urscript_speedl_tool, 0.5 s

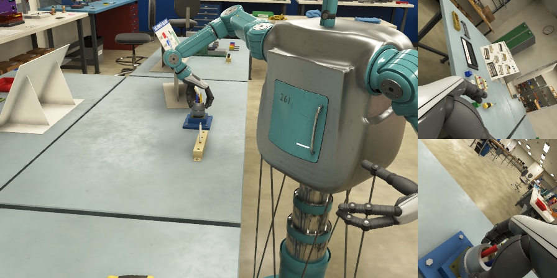R -30 537 1541, 0 100 0, 100 0 8, 48, tips 15 15 124, 24 79 126, 7 78 125. L 279 370 625, -82 -5 57, 54 -38 75, 96, tips 15 12 123, 21 -106 124, 4 -106 125. Base. Camera 619, 1 41 91, 100 -2 0

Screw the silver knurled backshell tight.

speedl(in_tool([0.000, 0.000, -0.001, 0.00, 0.00, 0.09]), a=5) # right
rq_move(183) # right
set_thumb([0.001, 0.013, 0.000]) # right
set_index([-0.001, -0.019, -0.001]) # right
set_middle([0.000, -0.010, 0.000]) # right
speedl(in_tool([0.000, 0.000, 0.000, 0.00, 0.00, 0.00]), a=5) # left
rq_move(0) # left
set_thumb([0.000, 0.000, 0.000]) # left
set_index([0.000, 0.000, 0.000]) # left
set_middle([0.000, 0.000, 0.000]) # left
set_base([0.000, 0.000, 0.000])
